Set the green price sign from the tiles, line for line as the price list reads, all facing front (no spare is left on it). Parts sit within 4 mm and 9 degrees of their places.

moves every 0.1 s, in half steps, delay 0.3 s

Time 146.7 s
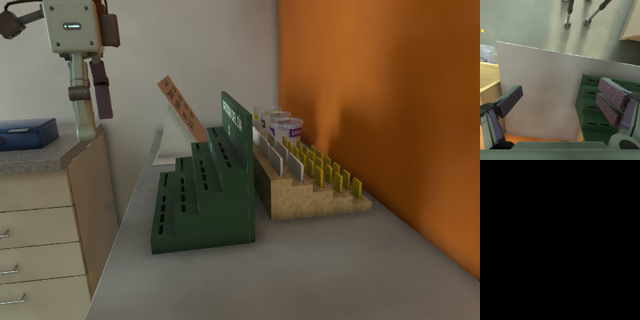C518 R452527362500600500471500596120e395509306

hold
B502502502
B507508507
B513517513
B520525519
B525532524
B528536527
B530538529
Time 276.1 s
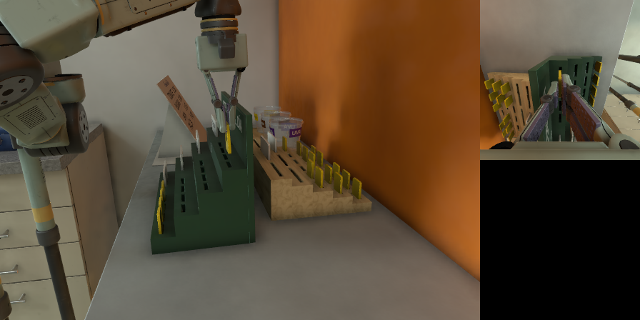C518 R493536408503600500401503484004e430505349

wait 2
R500500500
R500504500
R500508500
R500510500
R500510500
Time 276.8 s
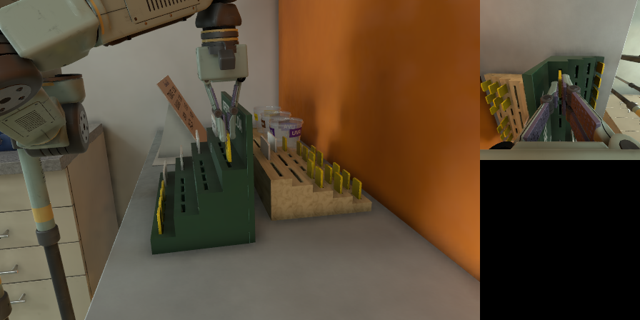C518 R493540408503600500401503484004e429507349

R500510500
R500512500
R500512500
R500512500
R500510500502500500500
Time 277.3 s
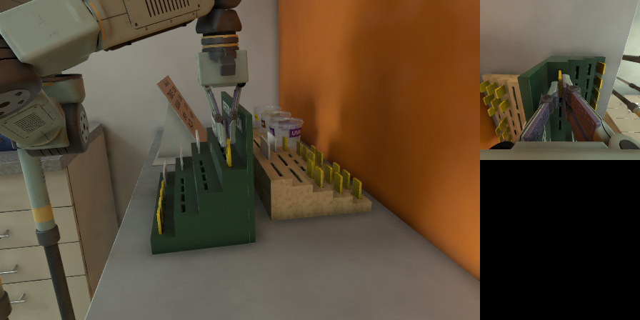C518 R493542408503600500401503484004e429508348

R500510500
R500512500
R500510500
R500500500
hold
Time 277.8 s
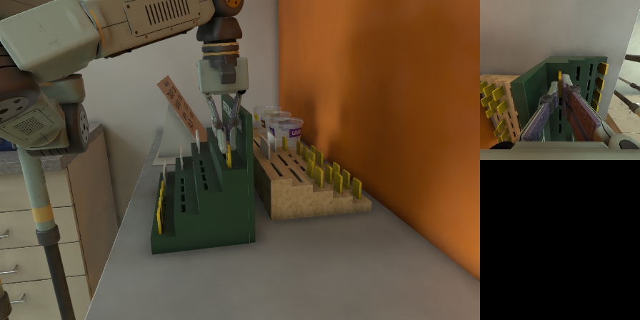C518 R493546408502600501401503484004e429509347

hold
hold
hold
hold
R500500500500500500510
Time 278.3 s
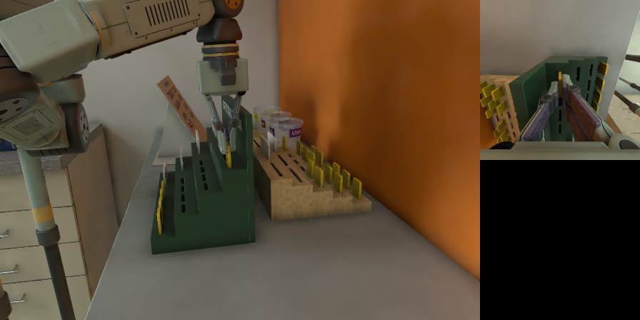C518 R493546408503600501401503484004e429509347

hold
hold
hold
hold
R500496500
R500490500
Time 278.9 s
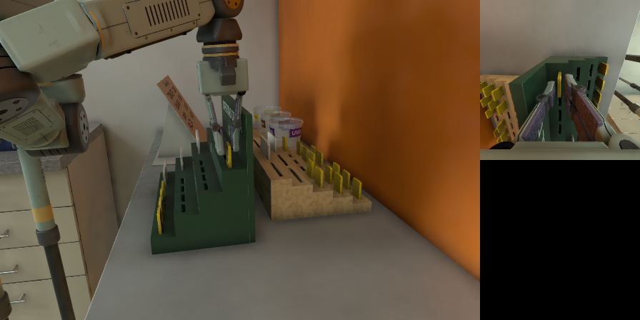C518 R493546408503600501401503484016e429509347

R500474500
R497460504500498500500
R491450514498492500500
R483444531498482500500
R472442555500462502500
R469448577500446502500
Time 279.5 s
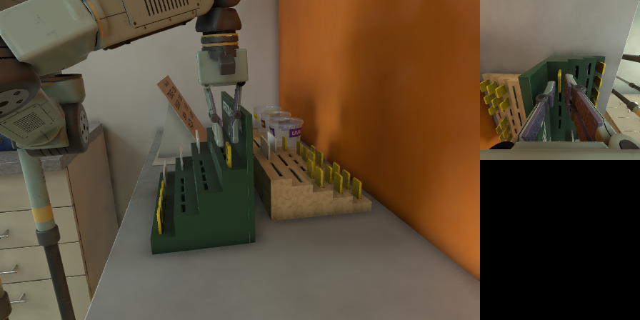C518 R493540409503600501401503484016e429507348

R475458589498440500500e564484536
R486468593498436500500
R501476594500436502500
R512484590500438502500
R522488588500436500500
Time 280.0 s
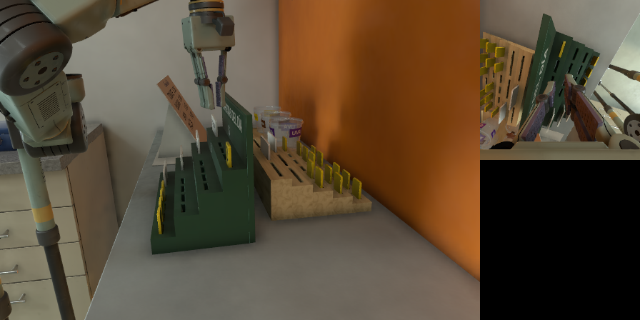C518 R487527422502600500411502454016e438500355

R532494580500436498500
R539496576500436500500
R545500575498436500500e575516573
R550502572498436498500e570522574
R553506566500438498500e553514568
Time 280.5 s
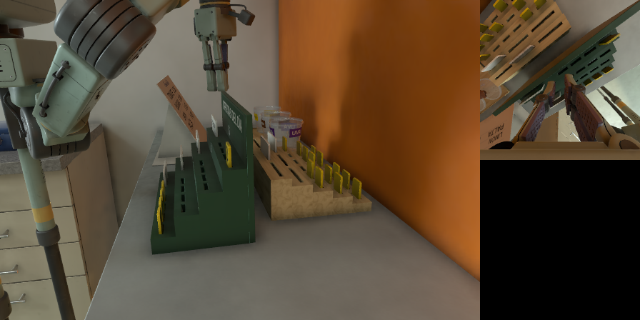C518 R489522447502600500453501412016e460498372

R557506561500438500500e532494560
R559508559500438498500e530496562
R561510560500436498500
R564512556500438498500
R566514555500438498500
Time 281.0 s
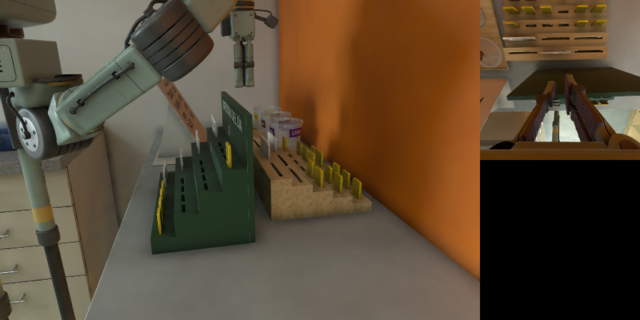C518 R503522468501600500517500402016e476500391

R564516554500438498500e517496565
R566518555498436498500e512494568
R570520556498438498500
R572526558500438498500
R571530560500438498500
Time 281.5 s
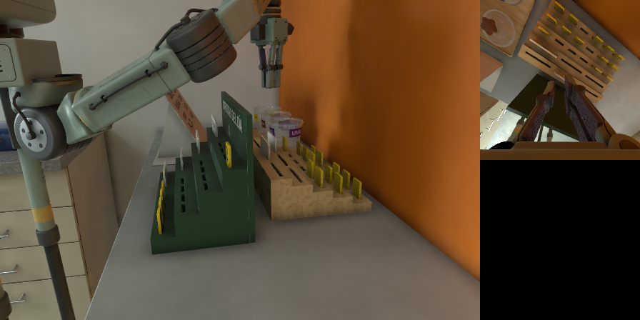C518 R520525484500600500570500429016e484503410

R570536564500436498500
R566544567500438498500
R556556565501442496500
R543562558501454496500
R525562538499476496500
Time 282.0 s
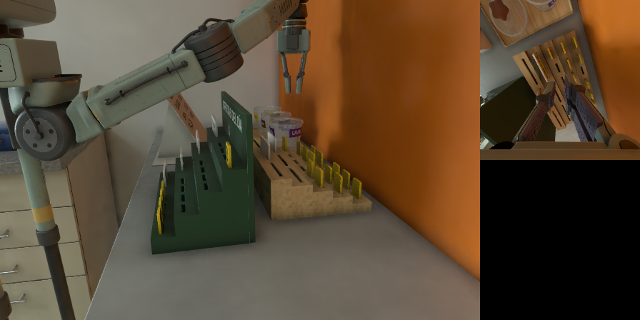C518 R537531498500600500597500474016e488506435

R514556521
R507544508500500498500
R502528500
R500514498
hold
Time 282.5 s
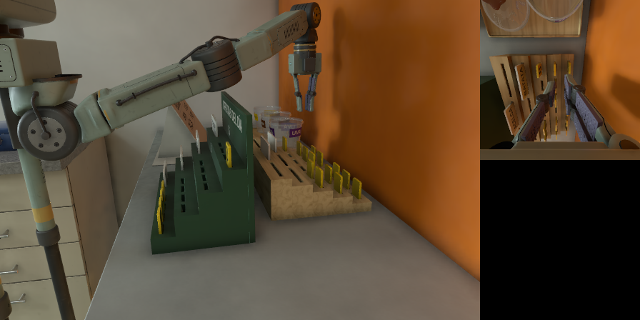C518 R547546513501600499599499513016e487514451

hold
hold
Re498490498
Re495476497
Re490468498
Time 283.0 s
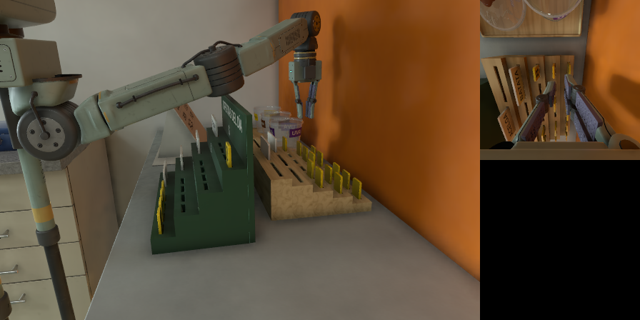C518 R548551513502600499599498513016e489516449

R500500500e488468499
Re487468501
Re487468503
Re485470505
Re484470507
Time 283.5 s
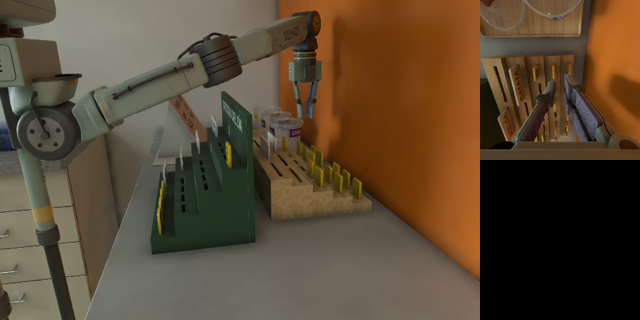C518 R548552513502600499599498513016e487510449

Re484470509
Re483472513
Re483476515
hold
hold
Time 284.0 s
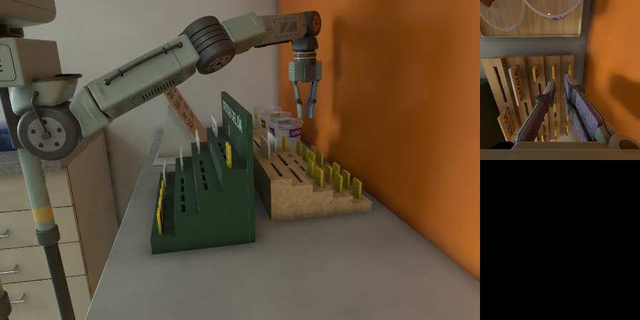C518 R548552513502600499599499513016e483502451

Re498494502
hold
hold
R506520501
R512540502e515528497
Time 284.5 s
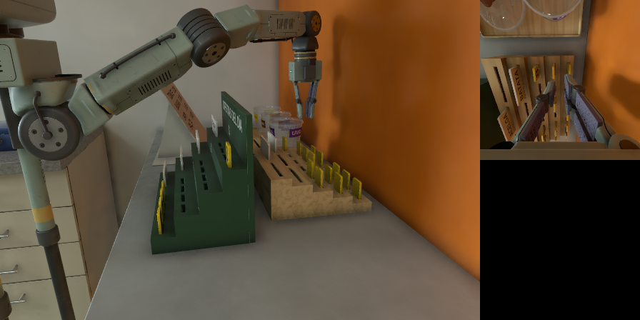C518 R548552513501600499599499513016e480498453

R514548501e520536492
R514548501e519538490
R512546502e517536495
R512548502502500500500e515534495
R514546503e511530496
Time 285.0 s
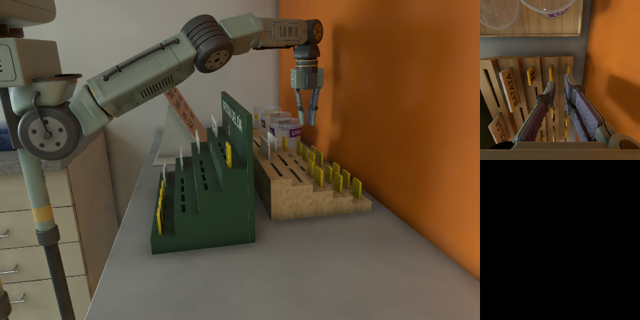C518 R550558514501600499599499513016e483503452

R512542502
R508526502
hold
R500500500
hold
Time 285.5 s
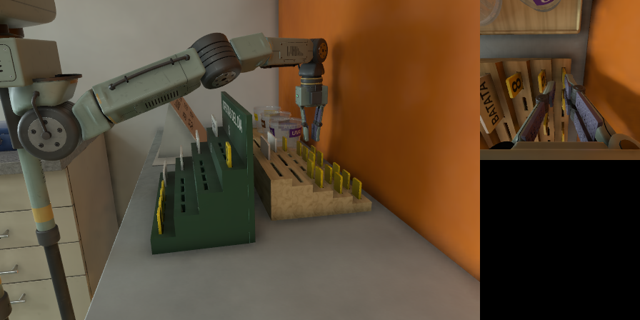C518 R553570514501600500599499513016e486512452

hold
Re493488503
Re490480508
Re487478512
Re487480514
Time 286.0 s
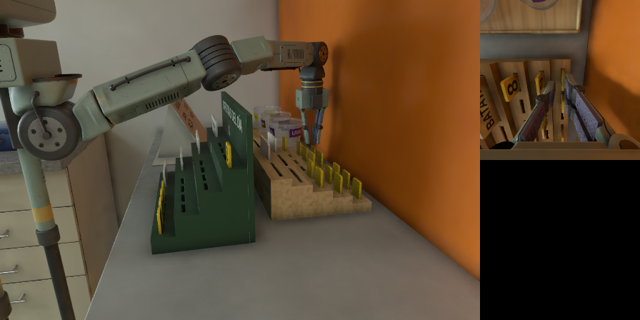C518 R553572514501600500599499513016e487512452

Re487482516
Re486482516
hold
hold
hold
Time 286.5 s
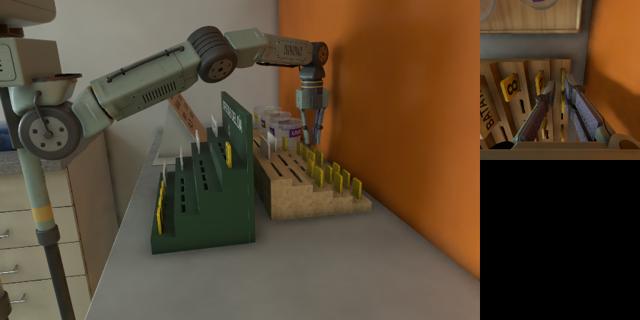C518 R553572514501600500599499513016e484507455

R506504501
R510508502
R508514502
R504518499498498498500e507512495
R502520498e508512491
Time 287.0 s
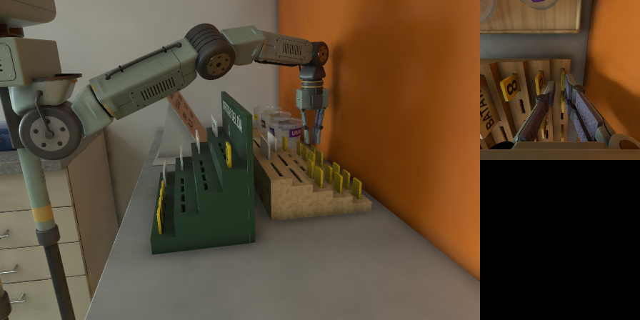C518 R554572514501600500599499513016e483506457

R500520498500500500500e508512491
R500516502e506510493
R500512502e505508495
R500508500
hold
